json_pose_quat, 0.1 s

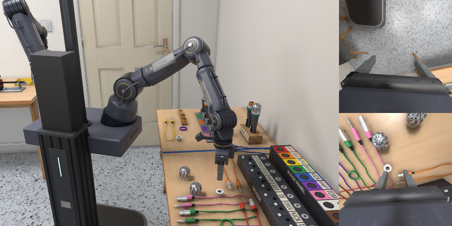R -124 -634 83, 0 1 -100, 100 10 0, 44. L 336 427 288, 0 0 -100, 0 100 0, 110. Base. Camera -1109 -692 734, 89 23 -38, 25 -97 0
{"right": {"position": [-0.124, -0.634, 0.083], "rotation": [0.001, -0.672, -0.740, -0.004], "gripper": 0.044}, "left": {"position": [0.336, 0.427, 0.288], "rotation": [0.001, 0.000, -1.000, 0.001], "gripper": 0.110}, "base": [0.000, 0.000, 0.000]}

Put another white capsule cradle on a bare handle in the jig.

{"right": {"position": [-0.150, -0.640, 0.066], "rotation": [-0.002, -0.593, -0.805, 0.001]}, "left": {"position": [0.336, 0.426, 0.288]}}
